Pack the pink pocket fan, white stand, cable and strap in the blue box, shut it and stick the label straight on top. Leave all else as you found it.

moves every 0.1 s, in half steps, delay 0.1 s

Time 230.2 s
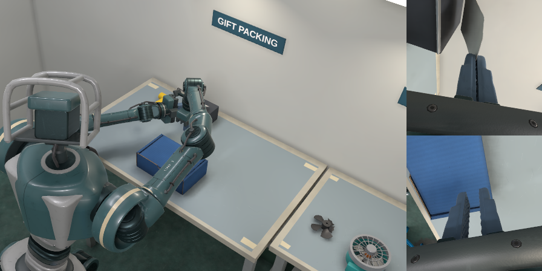C540 R510784583499600500560500580014e515727508 L510792639582517554511402514000e395782582

L473482418e450522498
L471490403499500502500e453530490
L470500395499500502500e460546476
L473504394e470556466
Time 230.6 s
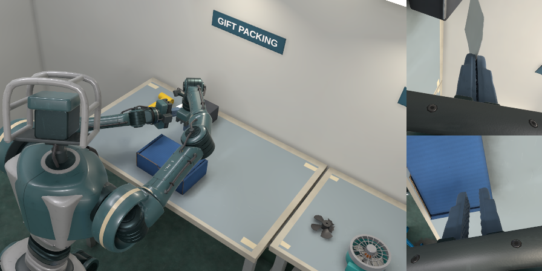C540 R510784583499600500560500580014e515727508 L504789620582518554512402515000e385789580

L471506393
L471506393499500502500
L471506393e481538469
L472508391e485536469
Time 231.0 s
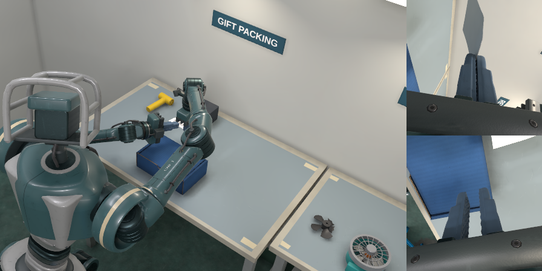C540 R510784583499600500560500580014e515727508 L498790600582519554513402516000e381797574

L474510392500502500500e490538466
L474510392e495538462
L477514405e499536460
L483516424498500499500e500530463
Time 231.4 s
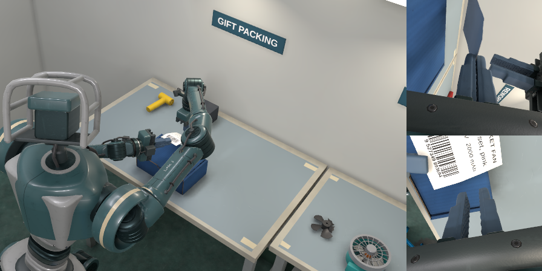C540 R510784583499600500560500580014e515727508 L492792575583519553512402516000e378806565

L490518456
L497512480
L500508497
L500504500
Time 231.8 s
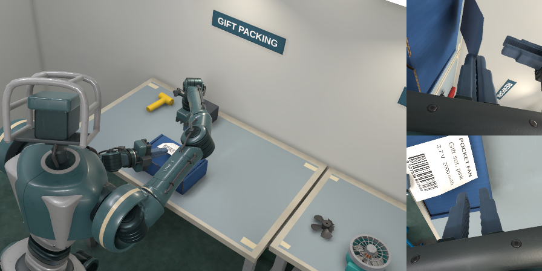C540 R510784583499600500560500580014e515727508 L490795569583519553512402517000e377809562

hold
hold
R493512503 L502504501
R485526504 L502510504
